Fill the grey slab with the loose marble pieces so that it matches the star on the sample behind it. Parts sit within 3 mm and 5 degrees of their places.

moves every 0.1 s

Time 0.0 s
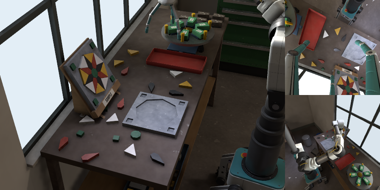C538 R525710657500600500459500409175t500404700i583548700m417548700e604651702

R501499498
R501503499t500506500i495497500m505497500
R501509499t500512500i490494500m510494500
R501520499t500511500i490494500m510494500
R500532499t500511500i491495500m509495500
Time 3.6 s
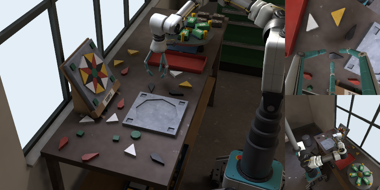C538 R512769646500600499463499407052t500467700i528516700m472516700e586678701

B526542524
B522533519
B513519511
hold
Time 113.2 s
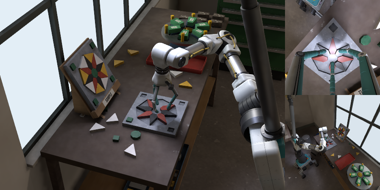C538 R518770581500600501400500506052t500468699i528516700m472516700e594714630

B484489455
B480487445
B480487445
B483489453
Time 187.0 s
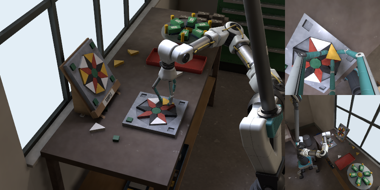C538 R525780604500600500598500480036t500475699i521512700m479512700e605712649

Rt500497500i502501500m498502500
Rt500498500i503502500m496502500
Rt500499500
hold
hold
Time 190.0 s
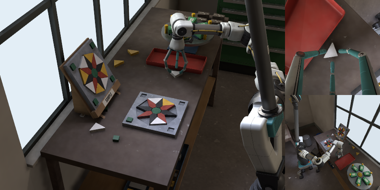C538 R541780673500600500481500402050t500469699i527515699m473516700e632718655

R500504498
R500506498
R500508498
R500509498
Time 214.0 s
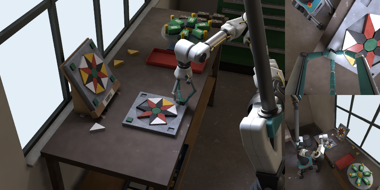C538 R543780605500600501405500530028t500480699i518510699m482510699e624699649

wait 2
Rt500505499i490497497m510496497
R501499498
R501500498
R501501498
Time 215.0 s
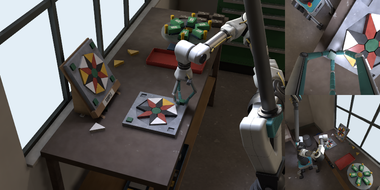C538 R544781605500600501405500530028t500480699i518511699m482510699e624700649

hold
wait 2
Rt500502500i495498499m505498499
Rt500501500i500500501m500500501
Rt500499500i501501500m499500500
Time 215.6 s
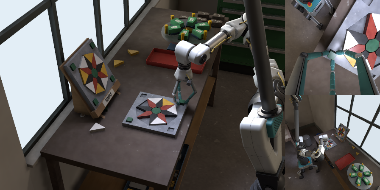C538 R544781605500600501405500530030t500479699i519511700m481511700e624700649

Rt500498499i501501499m499501499
Rt500497500i501501499m499501499
Rt500497500i502501500m498502500
Ri502501500m498501500
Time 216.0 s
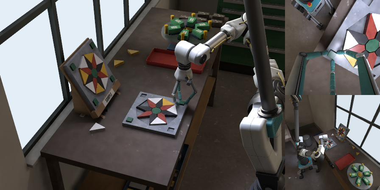C538 R544781605500600501405500530035t500476699i521512699m479512699e624700649

Ri502501500m498501500
Rt500499500
hold
Rm499500500
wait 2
R500494499
R500488499t500496500i504501500m497502500
R500479499t500493500i506503500m495503500
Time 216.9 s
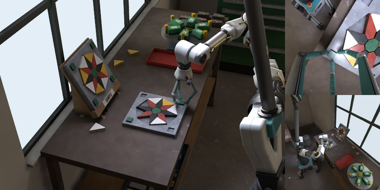C538 R544780605500600501405500530041t500473699i523514699m476513699e624700649

R500472498
R500470499
R500473499
R500481499
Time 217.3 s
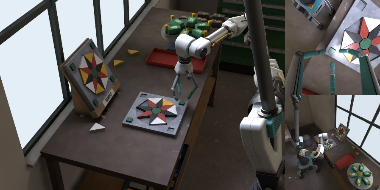C538 R544772605500600501405500530052t500468699i528516699m472516699e625697648

hold
hold
hold
hold
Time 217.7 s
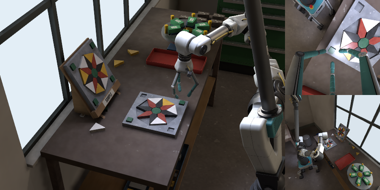C538 R543770605500600501405500530052t500468699i528516699m472516699e625696647

B500499501
B503493506
B509482517
B515469530
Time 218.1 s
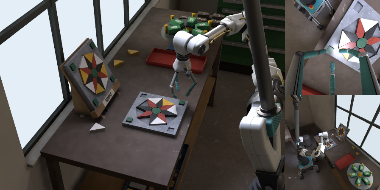C538 R540769606500600501404500527052t500468699i528516699m472516699e622696651

B520458541
B525450549
B528446555
R501500501 B530445557
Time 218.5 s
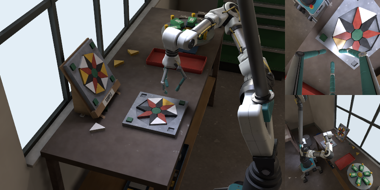C538 R528770617500600500401500513052t500468699i528516699m472516699e604697670

B529447555
B526451550
B521459542
B516469532
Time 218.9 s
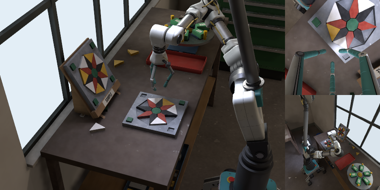C538 R514770624500600500400500499052t500468699i528516699m472516699e579696687

B510480521
hold
hold
hold
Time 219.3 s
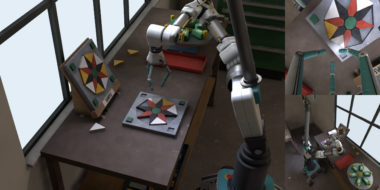C538 R511769623500600501400500496052t500468699i528516699m472516699e572695689

hold
hold
hold
hold
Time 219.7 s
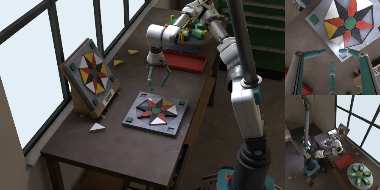C538 R511770623500600501400500496052t500468699i528516699m472516699e573696690

hold
hold
hold
R497502494t500499500
R491504487500499500500t500503500i494497499m506497499
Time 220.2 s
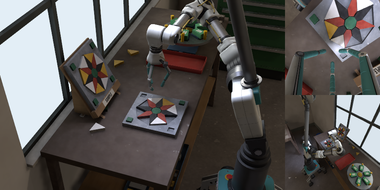C538 R511770623500600500400500496052t500468699i528516699m472516699e573696690

R481505474500496500500t500501500i499500500m500500501
R472503462500492500500t500503500i496498500m504498500
R464501452500488500500t500499501i503501501m497502501e454494465
R459500445500486500500m498501500e450493457
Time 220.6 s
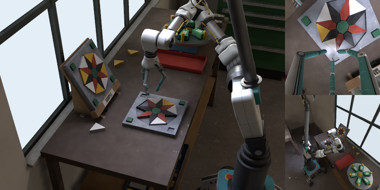C538 R504771614500600501401500490046t500470699i525515699m475514700e563695683

R455500442500484501500e449495452
R453499441500483501500
R451499442500482501500
R448499445499482500500
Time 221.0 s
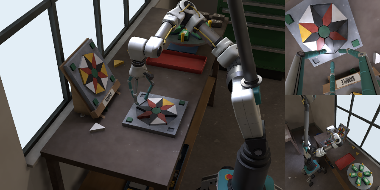C538 R489771596500600501404501472050t500468700i527516700m473516700e547693666

R444500450499481500500e456512443
R441500454499481501500e459516443
R438499458500481501500e463517440
R436499461500482501500e465522437
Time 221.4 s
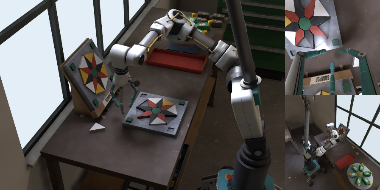C538 R471772581501600500412501453050t500468700i528516700m473516700e533697648

R435499464500483501500e467525431
R436503465500483501500e471529426
R442511470500485501500e476530427
R452517474500487501500
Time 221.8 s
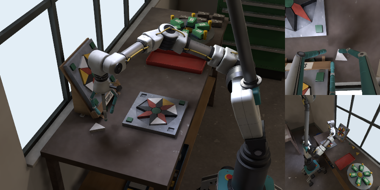C538 R450773569501600500422501437050t500468700i528516700m473516700e524705625

R469521483500490502500
R483521491500493502500
R494515497
R499508499
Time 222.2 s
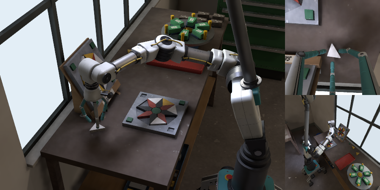C538 R442779565501600500428500431050t500468700i528516700m473516700e521711615

hold
hold
hold
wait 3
R502499499
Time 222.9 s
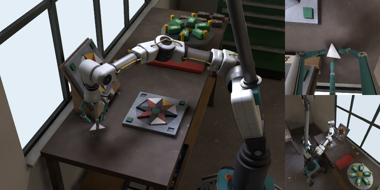C538 R442780565500600500428500430050t500468700i528516700m473516700e521712615

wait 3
R502500499
R502502499
R502504499
R501507500
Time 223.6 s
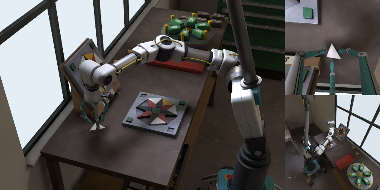C538 R442781565500600500429500430050t500468700i528516700m473516700e521712616

R501508500
R501509499
R501508499
R501507499
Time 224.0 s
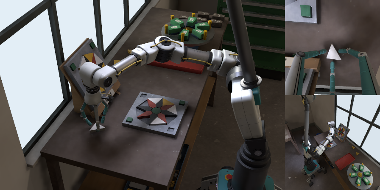C538 R442784565500600500428500430050t500468700i528516700m473516700e520713616

hold
R502502499
hold
Rt500504500i497499500m503498500
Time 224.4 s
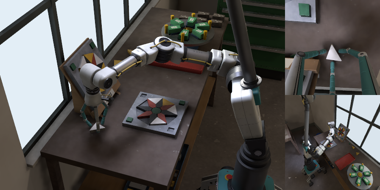C538 R442785565500600500428500430050t500468700i528516700m473516700e520714617

Rt500506500i495498500m505497500
Rt500506500i495497500m505497500
Rt500506500i495497500m505497500
Rt500506500i496497500m505497500
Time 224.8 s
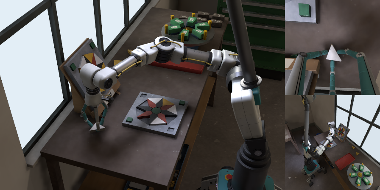C538 R442785565500600500428500430037t500476700i522513700m478512700e520714617

Rt500506500i495497500m505497500
Rt500503499i496498499m504498499
Rt500507497i490494496m510494496
hold
Ri491495497m509495497
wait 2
R501492499
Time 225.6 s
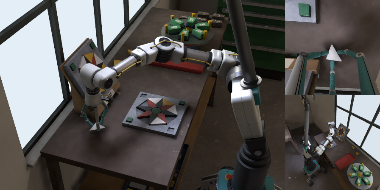C538 R442785565500600500428500430033t500478699i520512699m480511699e520714617

R502486500500502500500
R507477500500509500500
R515472500500518500500e504483505
R527473501500527500500e509475519
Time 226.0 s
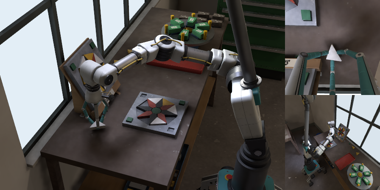C538 R444780565500600500423500436033t500478699i520512699m480511699e521711618

R538477502500534500500e511472528
R546486503500538500500e513473534
R549492504500541499500e516475536
R549497506500542499500e516478534
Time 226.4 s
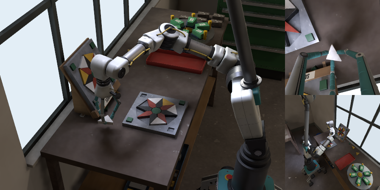C538 R456775567499600500405499469033t500478699i520512699m480511699e525701628

R548498508500542499500e518478533
R546498512500542499500e519477530
R544498515500542500500
R542499520500542499500
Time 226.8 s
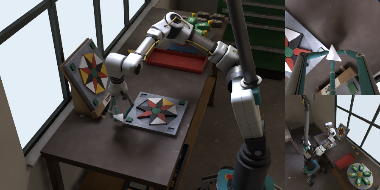C538 R470774570500600500401500514033t500478699i520512699m480511699e532693639

R541499523500542500500
R539499527500543499500e528479532
R539499530500542500500e530479532
R536500531500539499500e530481530
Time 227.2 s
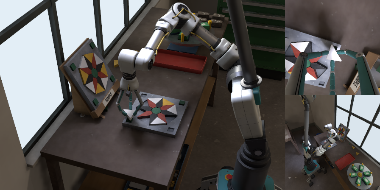C538 R483775579500600500418500557033t500478699i520512699m480511699e540686649

R533501529500534499500
R526504523500527499500
R519505516500520500500
R511504508500512500500
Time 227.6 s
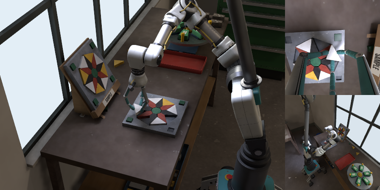C538 R491776587500600500440500580033t500478699i520512699m480511699e548681656

hold
hold
hold
R501499499
Rm510496497
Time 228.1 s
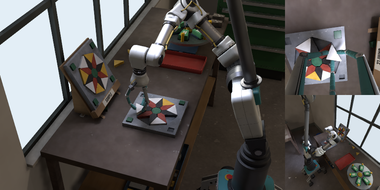C538 R493777588500600500445500583033t500478699i520512699m480511699e549681657

hold
hold
R501500499500501500500
R501501499
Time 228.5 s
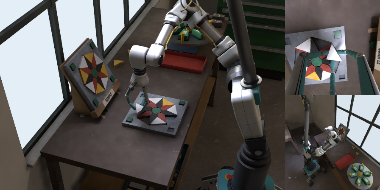C538 R493777588500600500445500584033t500478699i521512699m480512699e549681657

R501503499
R501504499
R502505499
R502505499
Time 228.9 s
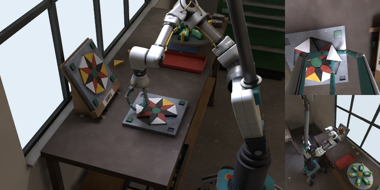C538 R493778588500600500445501584033t500478699i521512699m480512699e549682657

R502503499
hold
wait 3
Rt500504499i493496498m507496498
R501498499t500501500i498499500m502499500
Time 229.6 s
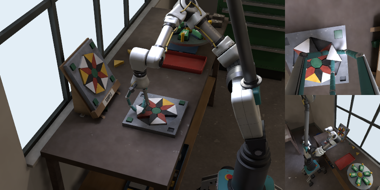C538 R493779588500600500445501584033t500478699i521512699m480512700e548682657

Rt500499500i501500500m499500500
Rt500499500i501501500m499501500
Rt500498500i501501500m499501500
Rt500497500i502501500m497502500
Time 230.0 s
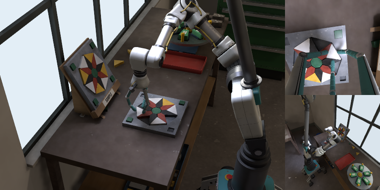C538 R493779588500600500445501584037t500476699i522513700m479513700e549682657

Rt500497500m497501500
Rt500498500
hold
Rt500499500
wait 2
R501491500t500496500i504502500m496502500
